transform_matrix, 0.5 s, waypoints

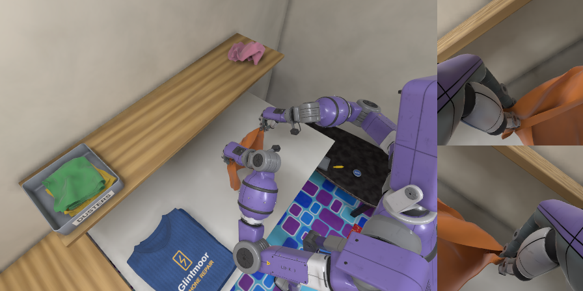R 555 -145 1040, 20 7 -98, 98 7 21, 0, tips 15 39 125, 21 50 126, 4 50 126, -13 47 122. L 564 58 1039, 21 -6 -98, -98 0 -21, 0, tips 14 -41 125, 22 -51 126, 4 -50 125, -12 -47 122. Base. Camera 305 451 1826, 36 -42 -83, -76 -65 0
right matrix: -0.081 0.976 0.203 0.555 0.995 0.067 0.072 -0.145 0.057 0.208 -0.977 1.040; gripper: 0.000; thumb: 0.015 0.039 0.125; index: 0.021 0.050 0.126; middle: 0.004 0.050 0.126; ring: -0.013 0.047 0.122
left matrix: -0.016 -0.978 0.208 0.564 -0.998 0.003 -0.059 0.058 0.057 -0.208 -0.976 1.039; gripper: 0.000; thumb: 0.014 -0.041 0.125; index: 0.022 -0.051 0.126; middle: 0.004 -0.050 0.125; ring: -0.012 -0.047 0.122
base: 0.000 0.000 0.000

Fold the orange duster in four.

right matrix: -0.060 0.962 0.265 0.610 0.997 0.043 0.071 -0.115 0.057 0.268 -0.962 1.090; thumb: 0.022 0.084 0.098; index: 0.018 0.022 0.110; middle: 0.005 0.035 0.118
left matrix: -0.063 -0.962 0.265 0.610 -0.996 0.045 -0.072 0.091 0.057 -0.269 -0.962 1.089; thumb: 0.021 -0.084 0.098; index: 0.018 -0.022 0.111; middle: 0.005 -0.037 0.118; ring: -0.012 -0.046 0.122
